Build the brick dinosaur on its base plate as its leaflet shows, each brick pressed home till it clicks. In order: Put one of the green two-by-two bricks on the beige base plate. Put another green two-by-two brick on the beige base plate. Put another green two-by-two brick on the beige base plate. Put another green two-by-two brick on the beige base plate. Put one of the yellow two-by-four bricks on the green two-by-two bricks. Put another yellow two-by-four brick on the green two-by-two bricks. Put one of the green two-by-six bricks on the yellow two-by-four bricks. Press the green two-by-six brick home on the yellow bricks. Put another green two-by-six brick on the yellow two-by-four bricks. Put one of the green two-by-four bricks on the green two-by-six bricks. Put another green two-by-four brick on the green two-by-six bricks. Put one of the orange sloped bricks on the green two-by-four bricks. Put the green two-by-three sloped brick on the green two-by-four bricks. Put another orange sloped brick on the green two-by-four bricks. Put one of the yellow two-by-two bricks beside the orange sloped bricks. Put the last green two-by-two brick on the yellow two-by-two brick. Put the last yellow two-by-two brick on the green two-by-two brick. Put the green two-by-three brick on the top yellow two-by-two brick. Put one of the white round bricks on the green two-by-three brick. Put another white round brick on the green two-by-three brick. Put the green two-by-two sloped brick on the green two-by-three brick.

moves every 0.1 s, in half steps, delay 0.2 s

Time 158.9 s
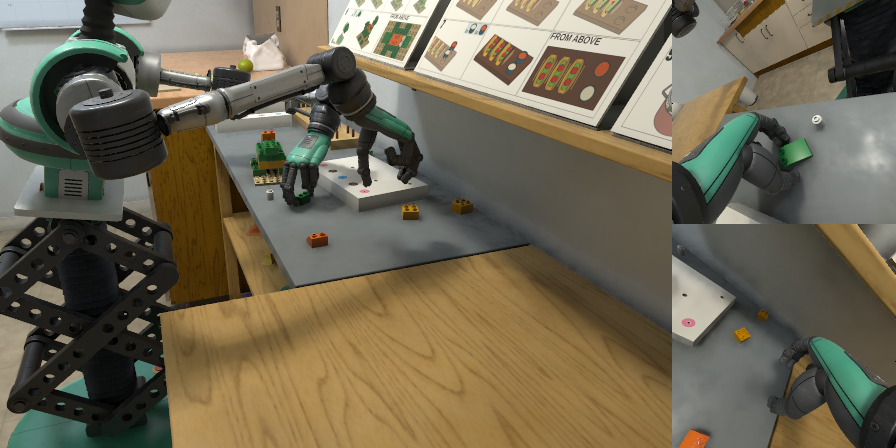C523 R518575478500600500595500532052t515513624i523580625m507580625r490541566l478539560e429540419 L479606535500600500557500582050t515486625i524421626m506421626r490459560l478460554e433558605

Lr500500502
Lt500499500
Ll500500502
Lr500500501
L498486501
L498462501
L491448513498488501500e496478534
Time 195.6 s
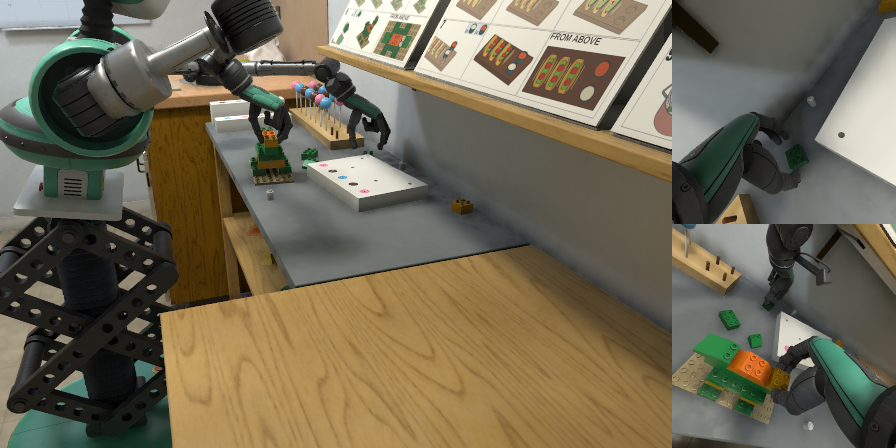C523 R460582576502600502599498514025t515524624i524564626m508565625r490543556l478542551e461511494 L520599612500600500400500506052t515487625i524419626m506420626r490460566l479461559e416551640

hold
hold
R500516496t503530490i497485495m500486494 L503512498t500497500i500503500m500504500
R500508496t501511498i499495499m500495499 L503526498t500495500i500505500m500506500
R500504496t500499500i500501500m499500500 L503532498i500506500
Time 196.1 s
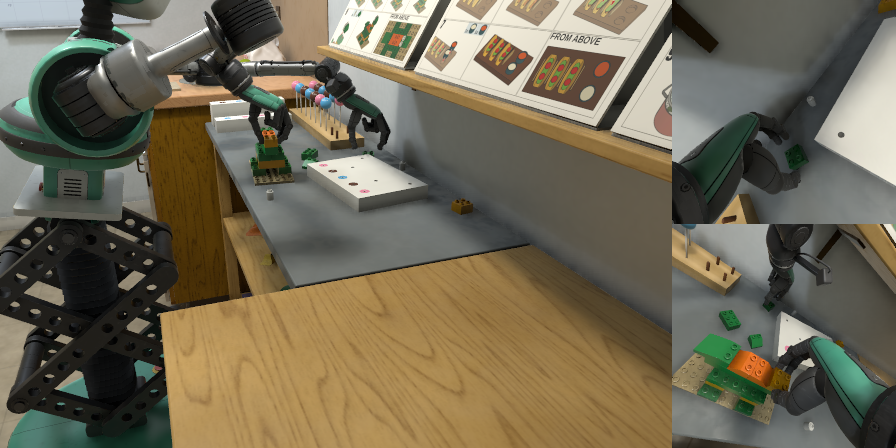C523 R460583576502600502599498514025t514524624i525564625m506565625r490543556l478542551e461511494 L520599612500600500400500506052t515487625i524419626m506420626r490460566l479461559e416551640

R500502496t500499500m499501500 L502524499t500496500i500506500m500506500
R498500497t500499500i500502500m500501500 Lt500496500i500506500m500506500
R498494497t500498500i500502500m500502500 L499502498t500496500i500507500m500506500
R500474496t500496500i500506500m500505500r500499501l500499501 Lt499495500i500507500m500506500
R503456486502506499500t500492500i500511500m500512500r500499502 Lt499495500i500507500m500506500
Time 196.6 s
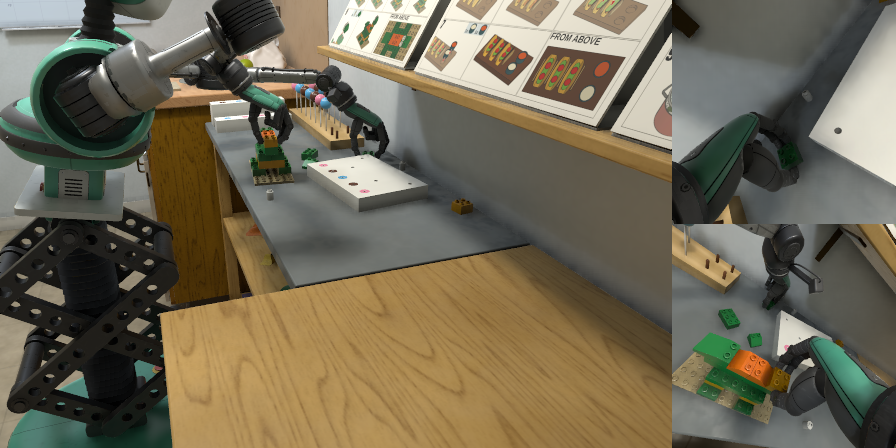C523 R460583575502600501599498514030t514521624i525566626m505567625r490543556l478542551e461511494 L521605612500600500400500506036t516480625i524428626m506430626r490460566l479461559e416554639

R513468446507524496500t500492500i499512500m501512500r500498506l501498505 Lt500495500i500507500m500506500
R527496402511542491500t501495500r500499504l501499504e498488430 L497494499500502500500t501493498i500505498m500504498
R549520380511550488500r500499503e499498417 L490468495499506498500t502477493i499511496m500510495r500500498l500499498
R566526384511552488500r500498503l500501503 L478440488500512496500t504463486i498516493m500515492r500500497l500500497
R582528398509550487500r500498503l500500503 L450444475499528487500t504460484i497519493m499518492l501500497e455484545
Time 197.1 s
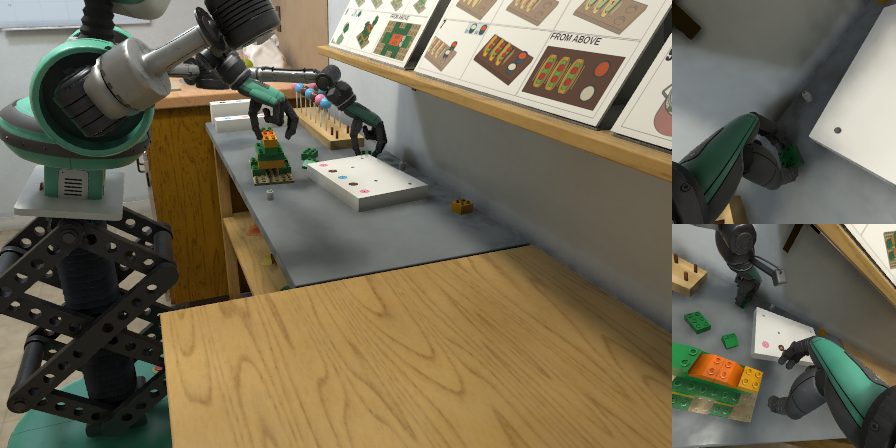C523 R464578562507600505600494495052t515513624i524579626m506580626r490541561l479540555e461508485 L520604611500600500400500507028t515478625i524435626m506435626r490460566l479461559e416553639

R594526409507548486500r500499503 L424462463496546483500i497520493r500500497l501500497
R604526418506546487500t500501500l500500502 L403470456497558488500t505461484m499519492r500500497
R612526426504544488500r500501501l500500501 L398462449497562495500l500500498
R620524435503540486500r500501501 L398456445499564498500r500500497l500500498
R623522444503538486500r500501501 L398452445498564501500
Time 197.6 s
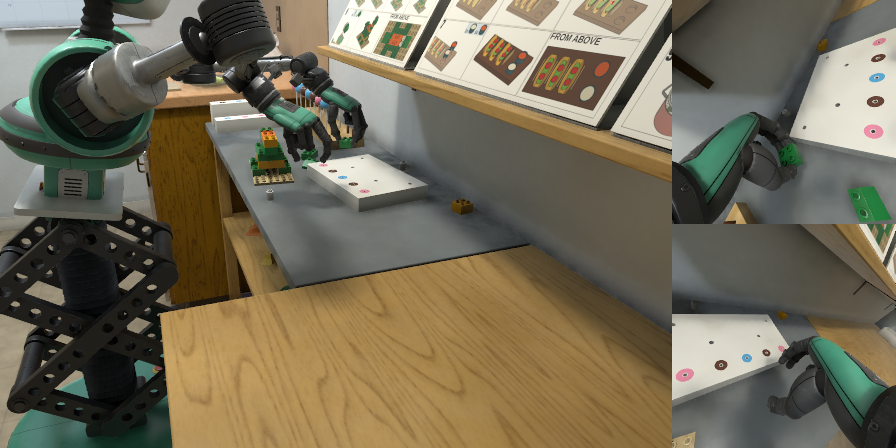C523 R487584538520598508588486454052t515513624i524580626m506580626r490539564l478540558e460513468 L504592603510599497409510540025t515475624i525436625m506435625r491460561l479461555e404551650

R626520452501536487500r500501501l501499501 L397452447500564504500m498519491r499500497l500499498e475486516
R628518455500534488500r500500501 L399452446503564505500e487482509
R630518462500532488500 L400452445507562507500
R632518465501530487500 L403452446510560508500t506461484r500499499l500499499
R631520468506528494500 L412466452509556506500
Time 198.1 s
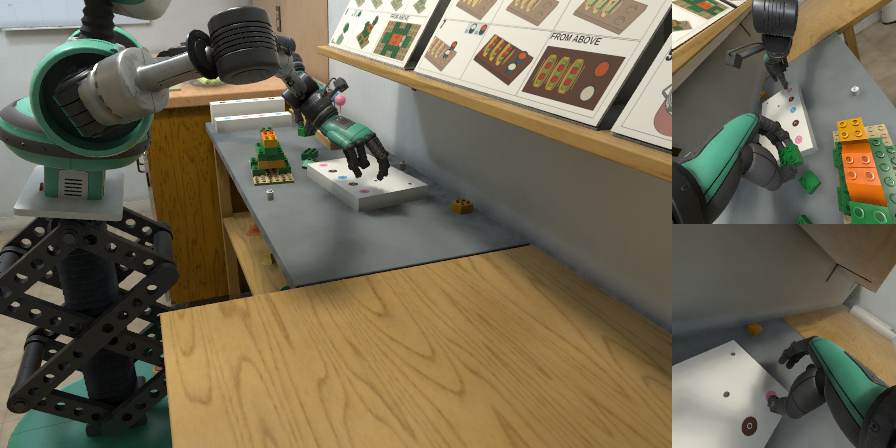C523 R518589525530595501567479429052t515513624i524580626m506580626r490540566l479539560e463519466 L479580588506600494443509582025t515475624i525436625m507435625r490460558l479460552e395549656

R634520471513526499500 L427480461506546506500
R629520474522522505500 L449496473505532504500r500499499l500499499
R618522476527518509500 L466508481505522504500
R592518481526512507500 L484514489
R563514488519508504500 L494514494r500499499
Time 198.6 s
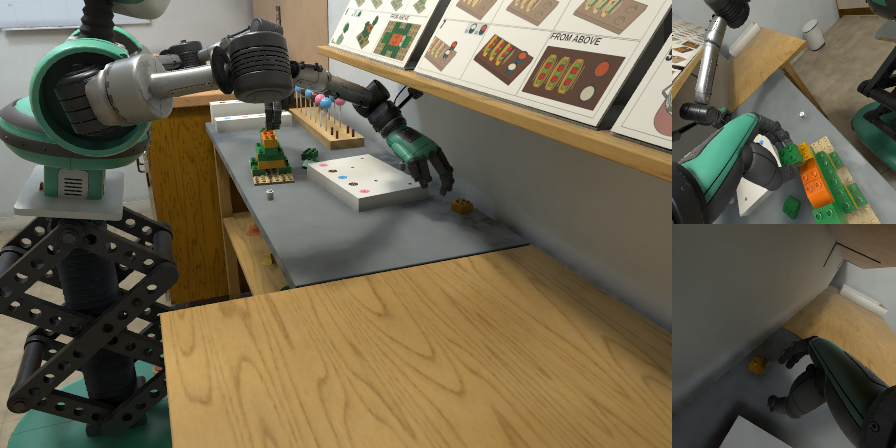C523 R551595517531595504549488414052t515513624i524580626m506580626r490540566l479539560e467529476 L460574579501600499478501597025t515476624i525436625m507435625r490459557l478459551e396547655

R532506494 L497510499
R512502500
hold
hold
hold
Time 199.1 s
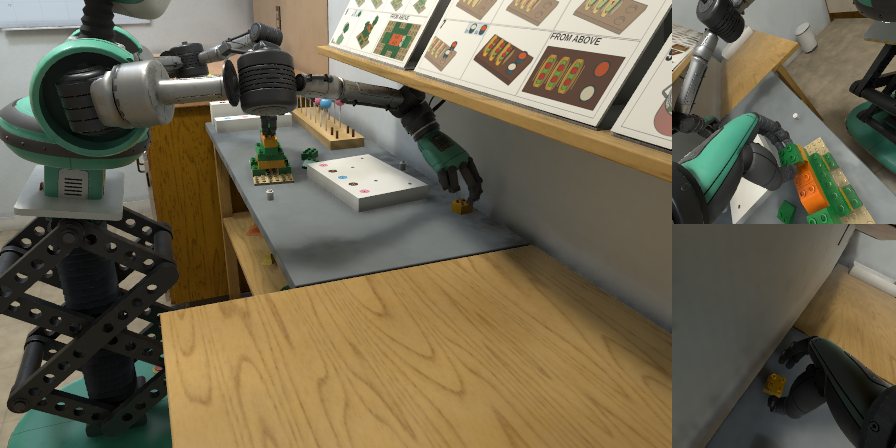C523 R562597515528595513545500411052t515513624i524580626m506580626r490540566l479539560e468536483 L459577578500600500481500598025t515476624i525436625m507435625r490458556l478458551e397548655

hold
Lt507461483r500499500
hold
hold
L501500497498498501500i495521492
L501500494497498502500
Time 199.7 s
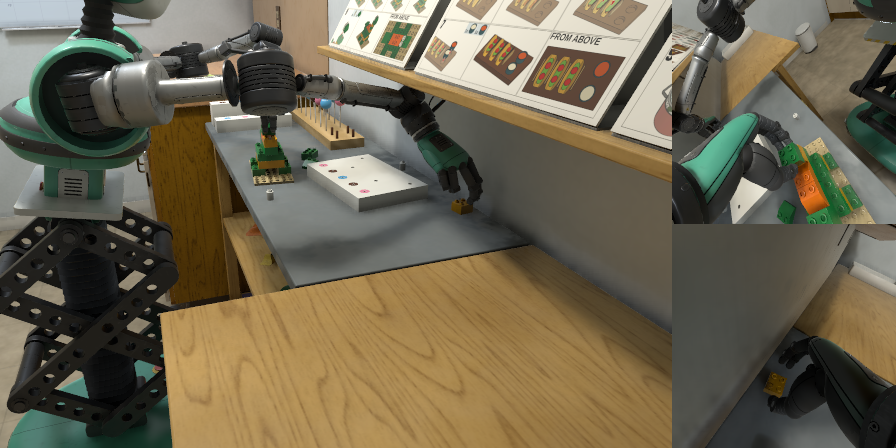C523 R562597515528595513545499411052t515513624i524580626m506580626r490540566l479539560e468536483 L459577578500600500481500598025t517475624i525435626m507435625r490457556l478458551e397548655

L501500494497498502500
L502502496
L503504498t502461484m499517492e498494504
L503504498e501494502
L502504499
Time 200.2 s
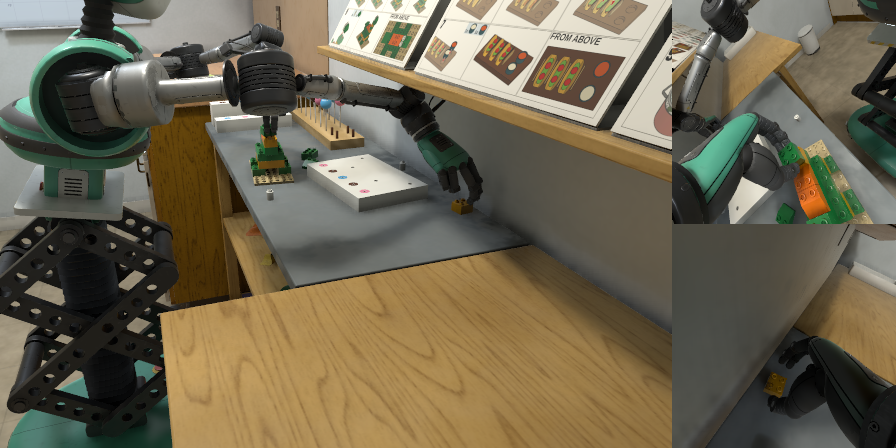C523 R562597515528595513545499411052t515513624i524580626m506580626r490540566l479539560e468536483 L459577577498600498479501598025t519475624i522434626m506437625r490457556l478458551e397549654

L502504496t500461484
L501504497
L501504497
L499506498
hold
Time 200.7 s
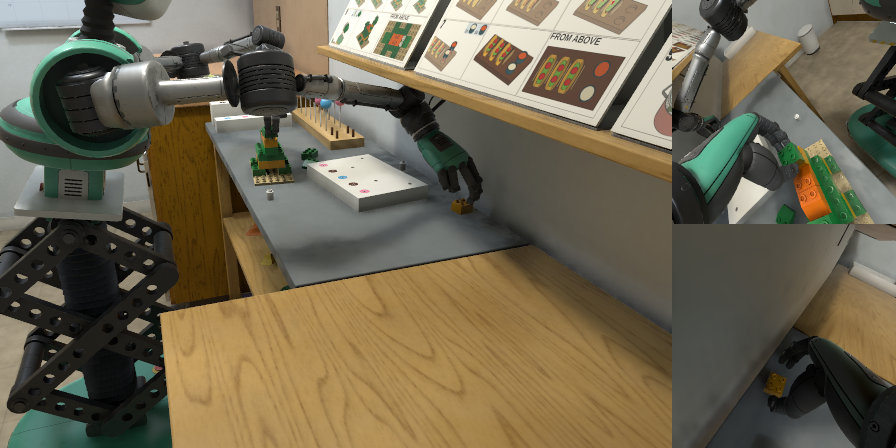C523 R562597515528595513545499411052t515513624i524580626m506580626r490540566l479539560e469536483 L460578576499600498479501598025t518475624i522435626m506436625r490457556l478458551e398548654

L498508501
L497512502t500461484i499521492
L498516501
L499522503500500500500
L500524504
L500522504
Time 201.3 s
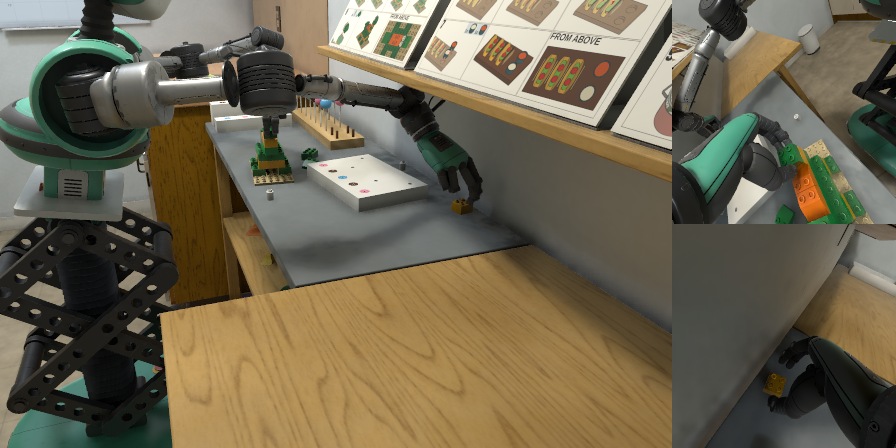C523 R562597515528595513545499411052t515513624i524580626m506580626r490540566l479539560e469536483 L460579576499600498479501598025t514475624i524435625m506435625r490457556l478458551e397548655

hold
Lt505462484m499519491
hold
R503500501
hold
Re501508497
Re502524492
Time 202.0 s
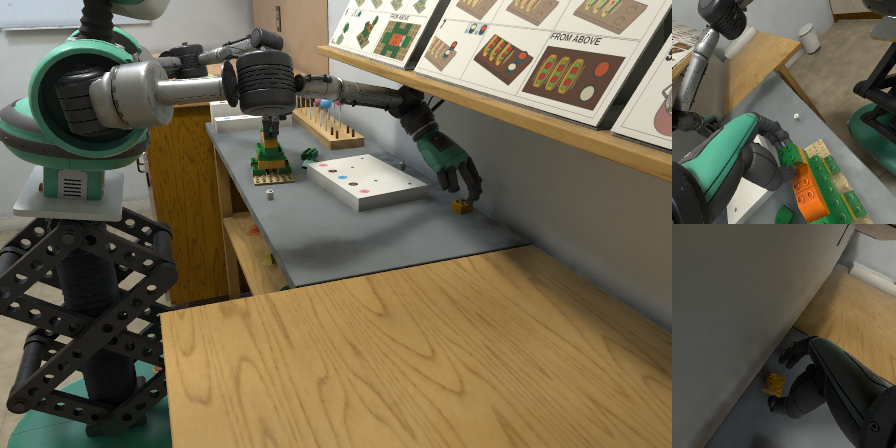C523 R562597515528595514545499411052t515513624i524580626m506580626r490540566l479539560e469536483 L460580576500600498479502598025t515475624i525435625m506435625r490457556l478458551e397549655

R501502502e502536489
Re501538490
Re500538493
R504500502e500538496
Re498540497
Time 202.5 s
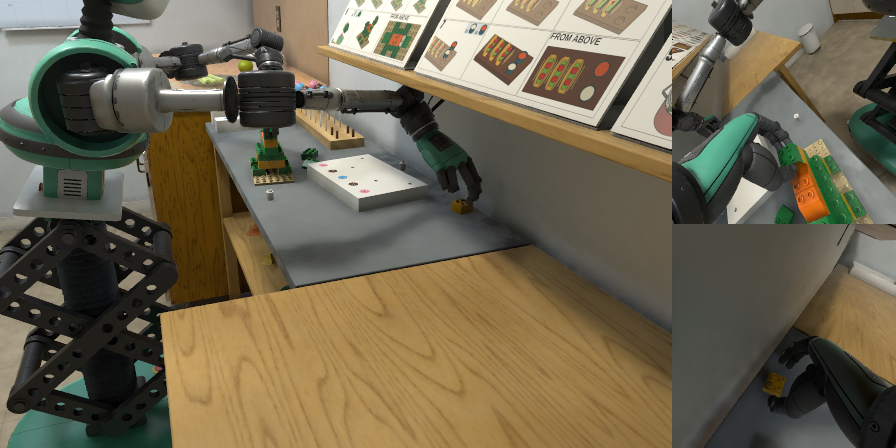C523 R562597515528595513545499411052t515513624i524580626m506580626r490540566l479539560e469542482 L460580576500600498479502598025t515475624i525435625m506435625r490457556l478458551e397549655

Re497538499
Re495538503
Re494538506
Re494538509
R501502502500500500500e493538512
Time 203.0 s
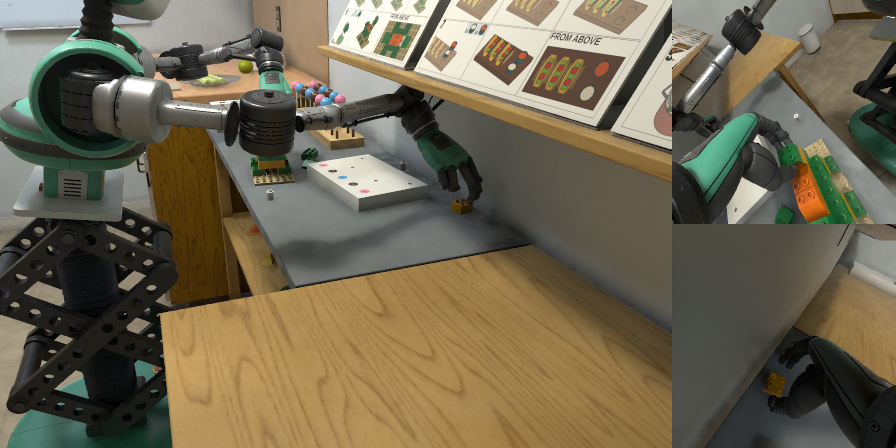C523 R562597515528595513545499411052t515513624i524580626m506580626r490540566l479539560e468552481 L460579576500600498479502598025t515475624i525435625m506435625r490457556l478458551e397549655

Re493532512
hold
R502504503500500500500
hold
hold
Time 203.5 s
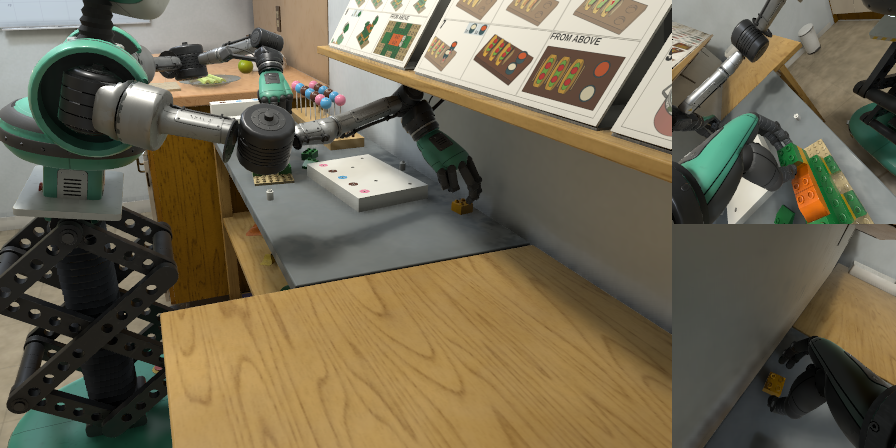C523 R562597515528595514545500411052t515513624i524580626m506580626r490540566l479539560e467560484 L460580576500600498479502598025t515475624i525435625m506435625r490457556l478458551e397549655

R503500501
R503508501t500505500i500495500m500495500 L500518504t502479494i498510497m500510496
R504520502500502500500e500498504 L500510504t500501500i500501500m500501500
R503530505t500505500i500495500m500495500e502496506 L501504502i500499500m500499500
R503526505501502502500t500504500i500494500m500495500e500494504 L501502502t500502500i500499500m500499500
R499520503t500504500i500494500m500495500e501498502 L500498500t500501500i500498500m500498500
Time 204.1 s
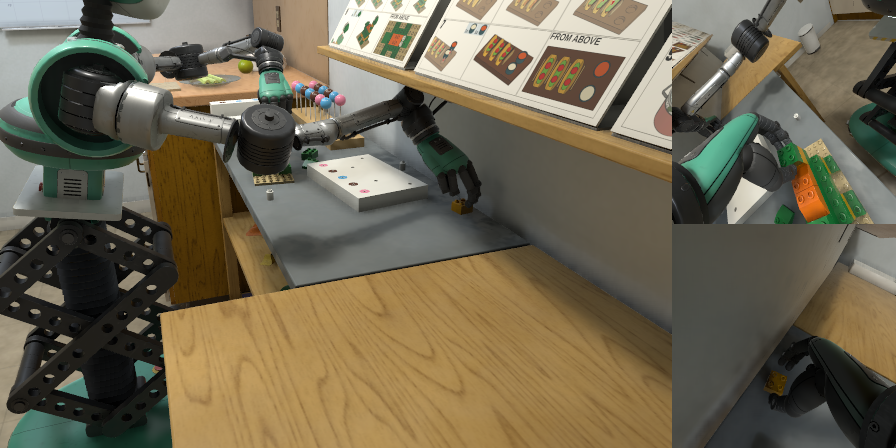C523 R562599515528595513544500410044t515517624i524576626m506576626r490540566l479539560e467560484 L460579576499600498479502598028t515477624i525434626m506434625r490457556l478458551e397549655

Rt500504500i500494500m500495500 Lt500502500i500498500m500498500
Rt500504500i500494500m500495500 L498482501t500506500i500491500m500492500r500502503l500501503
Rt500504500i500494500m500495500 L498458501t500505500i499492500r500503504
Rt499504500i500494500m500495500 L512452526494510499500t500503500r500502506l501502506
Rt499500500i500499500m500494500 L534468564484524498500t501500500i499499500l500501504
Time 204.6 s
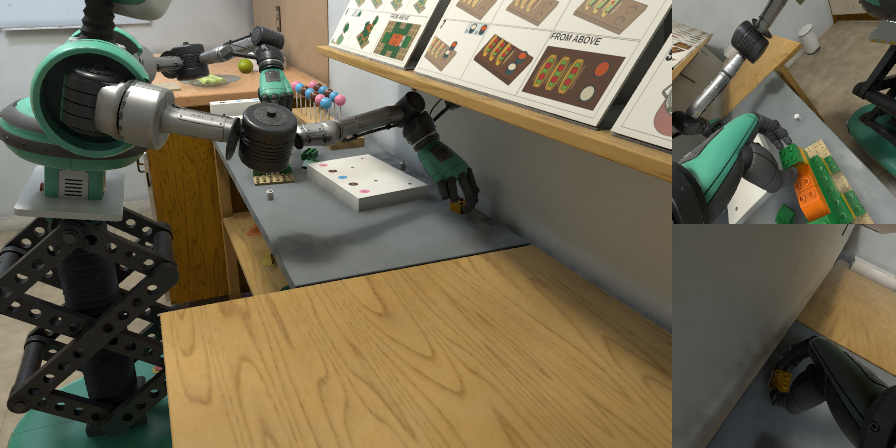C523 R563603516527595514544500410031t515523624i524567626m506569626r490540566l479539560e467559484 L460577576499600498479502598038t514481624i525428626m506428625r490458558l478459552e397548655

R493492500499500498500t501515497i499493498m500494498r500500499l500500499 L551506593480534499500l500500503
R482474502496500498500t503530490i498486495m499488494r500500497l500500497e501490476 L555546600483536499500r500500502l500500502
R456464505492498495500t505541483i497481493m499483491e501478450 L553572594494536499500t500499500r500500502
R416466509486496493500r500500497l501500497e499468429 L549580587506536498500
R384476513482496490500t504539484i497479492m499481492r500500497l501501497e496458424 L546578580514534496500r500500502l501500501
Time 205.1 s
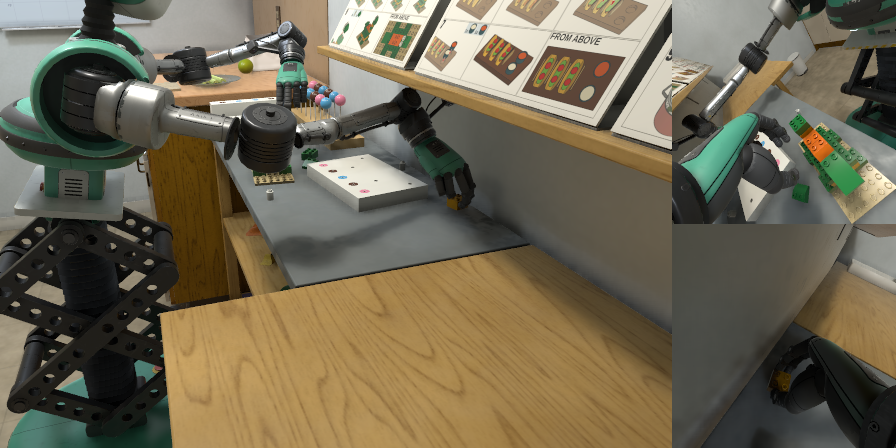C523 R560599516529595512544498410026t515524624i524565626m506566625r490540564l479539558e467558482 L470577594499599486502514599043t515482624i524425626m506424625r490460563l478460558e399551653

R369478515483494492500r500500497e497446436 L544574576516532495500
R366476517489492498500r500500497l500500498e494434447 L539566568516526495500r500500502
R367480519498490504500r500500497l500500498e491438456 L528552551512520497500l500501501
R369482522504488507500e489446464 L517532530509512496500
R370488527508488509500e491454475 L508516512506506498500
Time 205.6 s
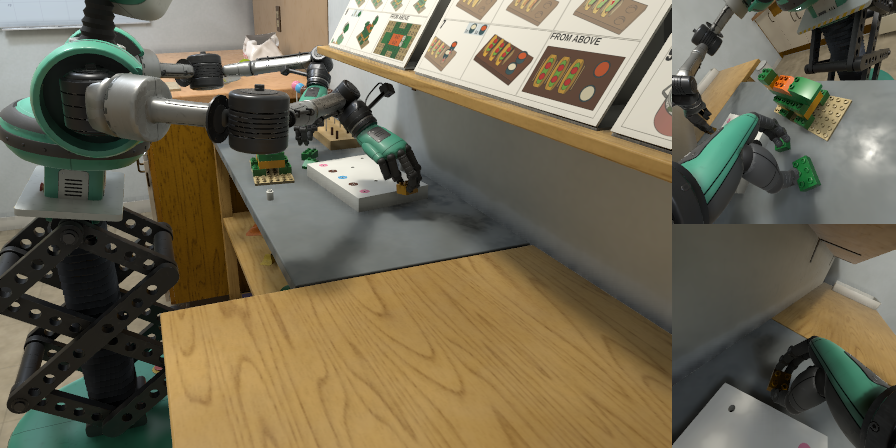C523 R531593520535593503548484414025t515525624i524564626m505566625r491540560l479540554e466547465 L480596614499600496528504596042t515482624i523425626m506424625r490460566l479460559e409554646

R371498536509486511500r499501498l500501498e495458489
R377508546509484511500e500460507
R390520552509484511500e503458524
R409532551509486511500r500502499l500501499e508476531
R437538543508488509500
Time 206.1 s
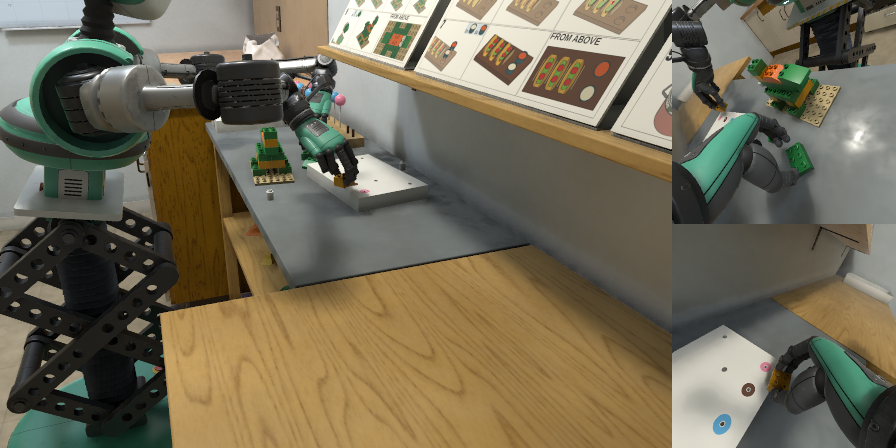C523 R499592529529595514559494420025t515525624i524564626m505566625r490540557l479541551e464535460 L482599617500600499532501595042t515482624i523425626m506424625r490460566l479461560e412554643

R465542527
R486536511502496503500
R495528503 L500498500
R499518498
R500508500
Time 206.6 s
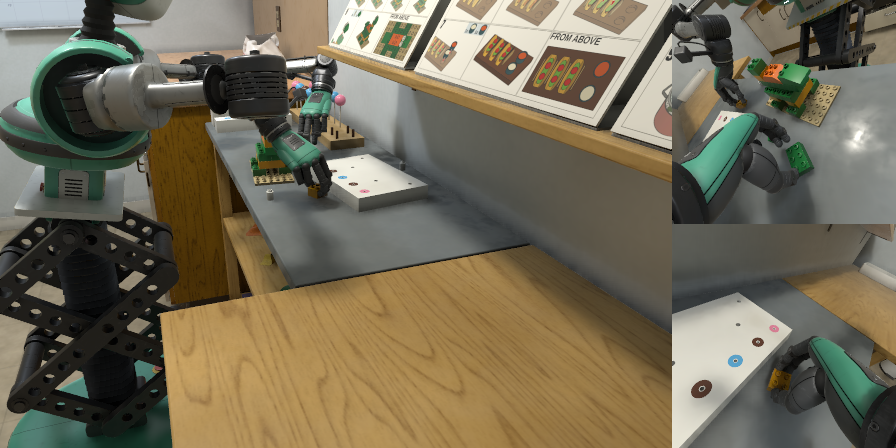C523 R487601537523595520565500424025t515525624i524564626m505566625r490542556l478542551e466535467 L482599617500600500532500595042t515482624i523425626m506424625r490460566l479461560e412554643

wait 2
R500500500t502523493i498488496m500489496
R500498500t500502500i500499500m500499500
Rt500499500i500501500m500501500
Rt500499500i500502500m500502500
Rt500499500i500502500m500502500
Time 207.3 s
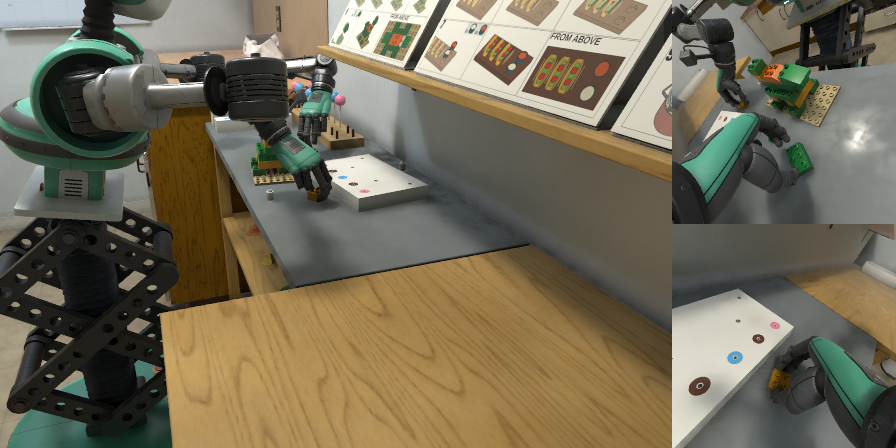C523 R487603537523595520565500424028t515523625i524565626m505566626r490542556l478542551e466536467 L482599617500600500532500595042t515482624i523425626m506424625r490460566l479461560e412554643

Rt500498500i500502500m500502500
Rt500494500i500508500m500507500r500499502l500499502
Rt500491499i500512499m500512499r500498506l501498505
Ri500511500m501510500l500499504
Rt500496500m501506500
Rr500500502l500500502
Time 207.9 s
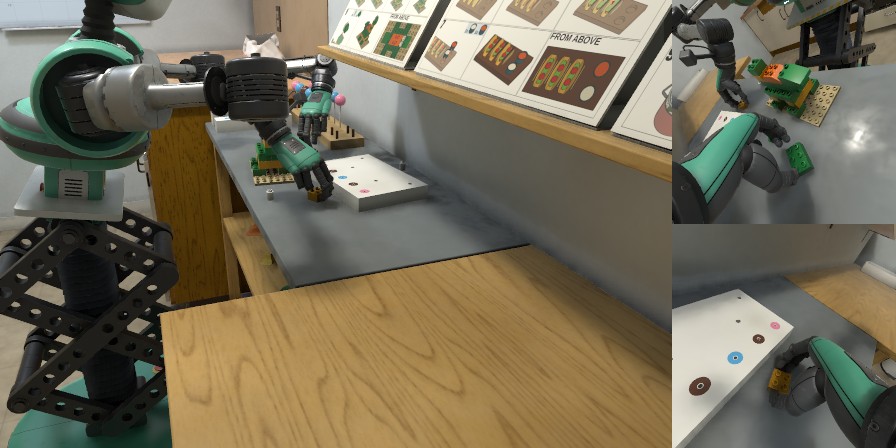C523 R487603537523595520565500424042t515517625i524574626m505574626r490541558l478540553e466536467 L482599617500600500532500595042t515482624i523425626m506424625r490460566l479461560e412554643

Rr500500502
Rr500500502
Rr500500502l500500502
Rr500500502
Rr500500502
R500488500l501500501
R500466500498500501500
R503456501493500507500
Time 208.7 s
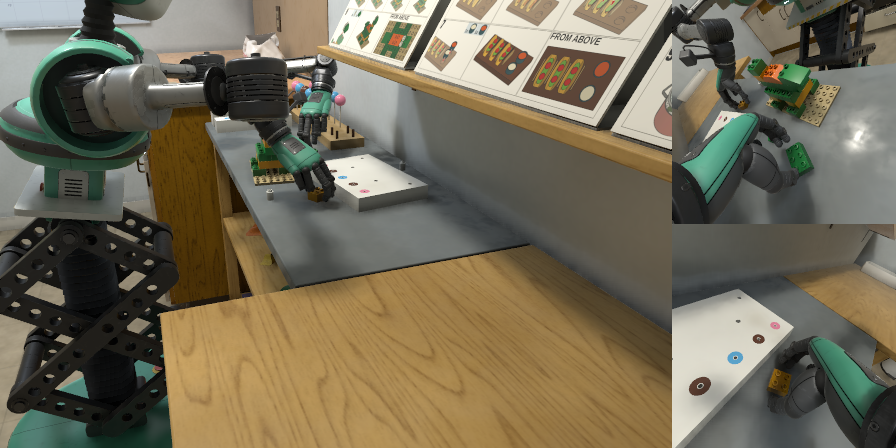C523 R487603537523595520565500424052t515513625i524580626m506580626r490540565l478540558e466536467 L482599617500600500532500595042t515482624i523425626m506424625r490460566l479461560e412554643

R504472502481500522500l500499501e501466523
R506490506475500531500e502458544
R504498507477500527500e501458549
R502502503481500519500e501472538
R503504501487500513500
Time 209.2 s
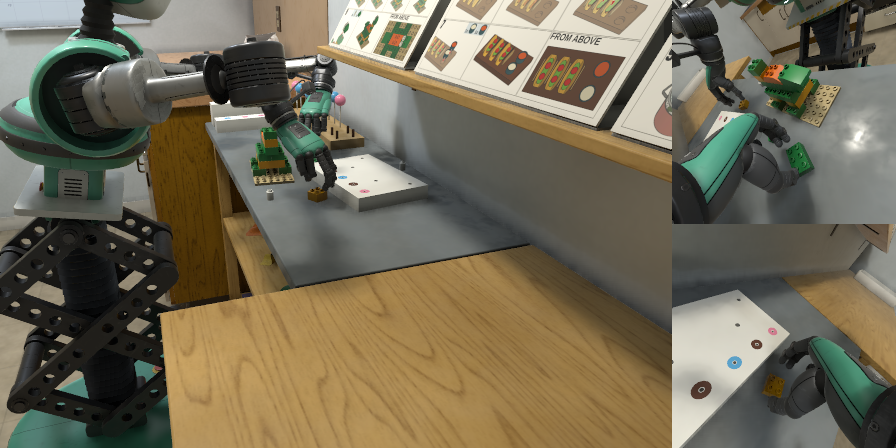C523 R488596537514598512565500424052t515513625i524580626m506580626r490540566l479539559e466529471 L482598617500600500532500595042t515482624i523425626m506424625r490460566l479461560e412554643

R502502499494500509500
R499502498498500504500
hold
hold
R496498505e498490508 Lt500502500i500498500m500498500
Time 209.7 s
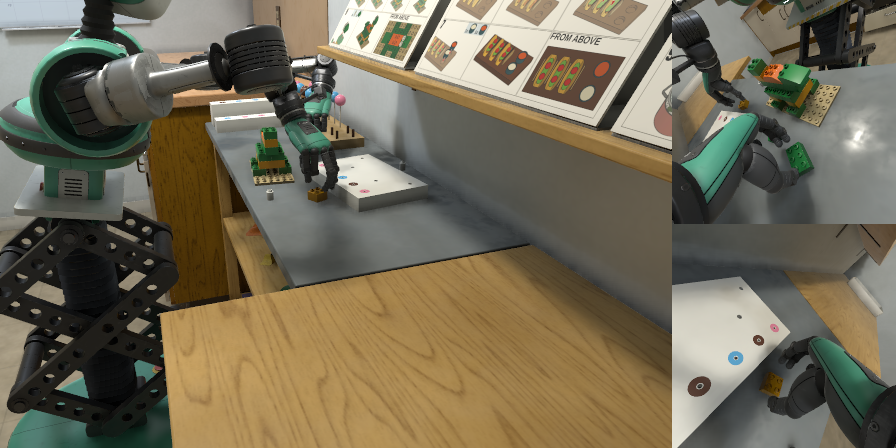C523 R488597537500600500565500424052t515513625i524580626m506580626r490540566l479539560e466526476 L482599617500600500532500595042t515482624i523425626m506424625r490460566l479461560e412554643

R493496507e498486511 Lt500508500i500492500m500492500
R494498509e497482514 Lt500510500i500490500m500491500
R494504506e498486511
hold
R498500501
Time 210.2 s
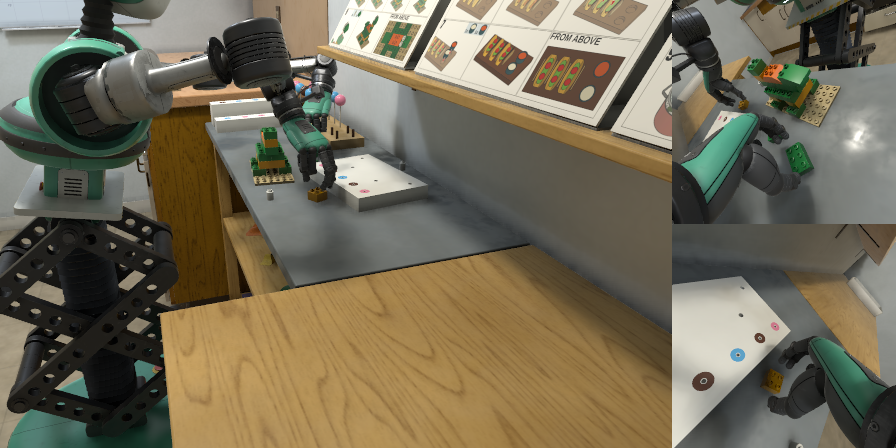C523 R487597538500600500565500424052t515513625i524580626m506580626r490540566l479539560e466523478 L482599617500600500532500595054t515488624i524418626m506418625r490460566l479461560e412554643

hold
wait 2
R500512496500496500500t500505500i499494500m500495500
R500526493499492498500
R500530493499492498500t500505500i500494500m500495500
R500524496500494500500t500505500i500493500m500494500
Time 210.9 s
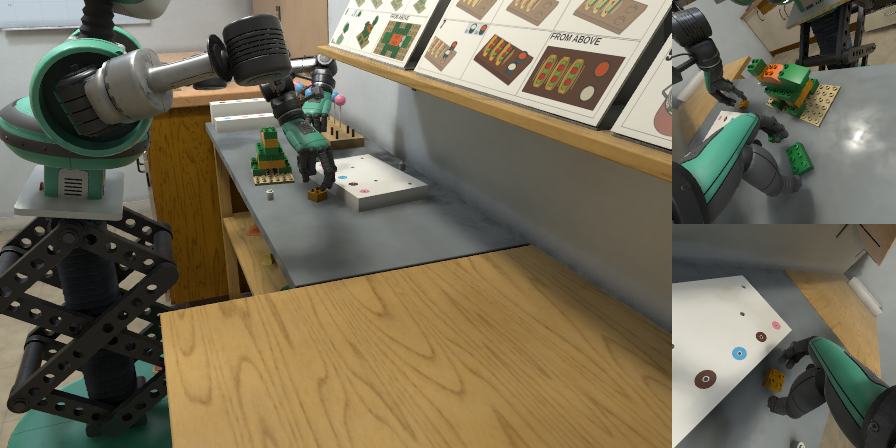C523 R486598539500600500566500424051t515514625i524579626m506579626r490540566l479539560e466523479 L482599617500600500532500595061t515492624i524415626m506415625r490460566l479461560e412554643

R499512498t500504500i500493500m500494500
R500504500t500505500i500493500m500494500
Rt500505500i500493500m500494500
Rt500505500i500493500m500494500
Rt500501500i500498500m500494500
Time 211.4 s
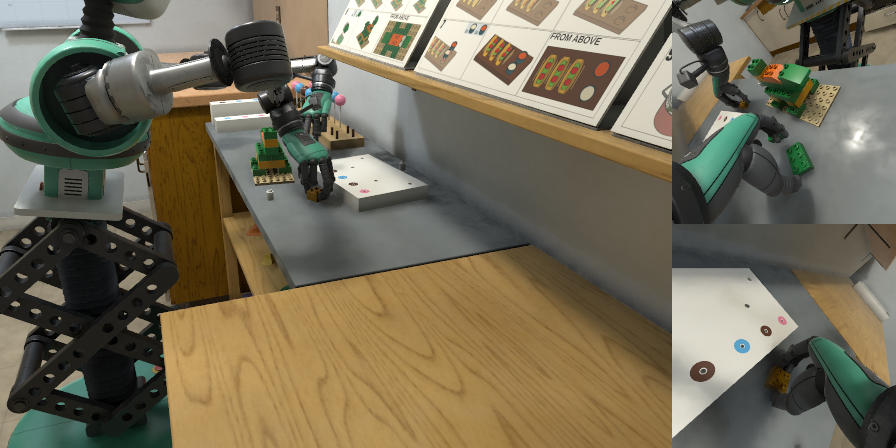C523 R487603538500600500569500427033t515521625i524568626m506570626r490540566l479539560e466525478 L482599617500600500532500595061t515492624i524415626m506415625r490460566l479461560e412554643

R498496501t501509498i499494498m500497498
R496480505500496500500t502525493i498488496m500491496r500501498l500501498
R490458514500490500500t504538485i497482493m499485492r500500497l501500497
R473440536500472500500t504541483i497479492m499483492l501501497
R456432557500456500500i497478492m499481492r500500497l501501497
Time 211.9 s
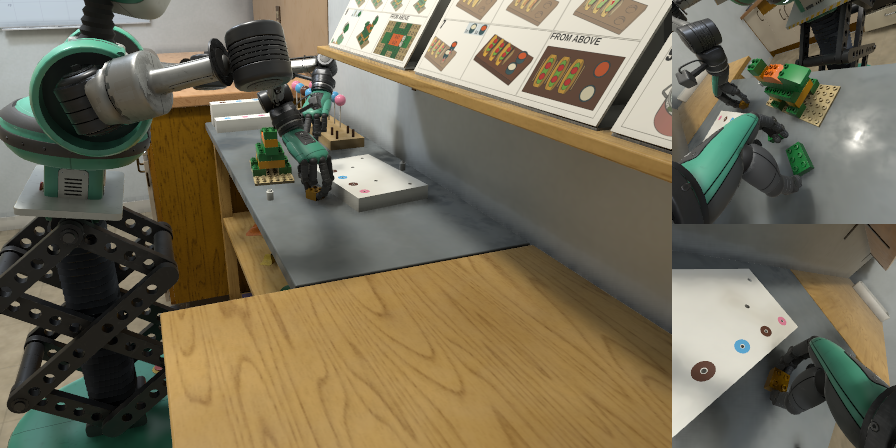C523 R486602538500600500569500428027t515523625i524564626m506566625r490540566l479539559e466524478 L482599617500600500532500595061t515492624i524415626m506415625r490460566l479461560e412554643

R446426571500446500500r500500497
R443424575498444501500r500500497l500500498
R444422576498442501500i497478491m499481491r500500497l500500498
R443422575500442500500
R443426575500442500500t505539483r500501497l500501498
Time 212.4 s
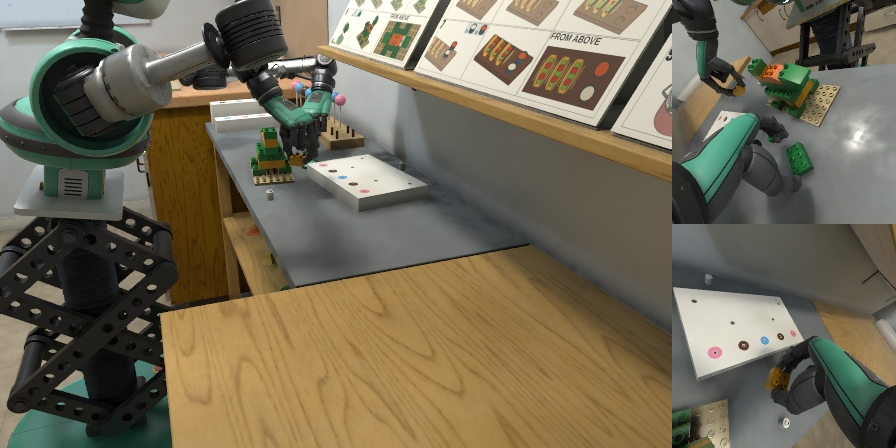C523 R476585552500600500591500458025t514525624i524564626m507566625r490540561l479540555e464515482 L482599617500600500532500595061t515492624i524415626m506415625r490460566l479461560e412554643

R446436571501444502500
R455458563501452502500e489480519
R465482549503462501500t506539483r499501499l500501498
R474502533500474500500
R482512521501484502500
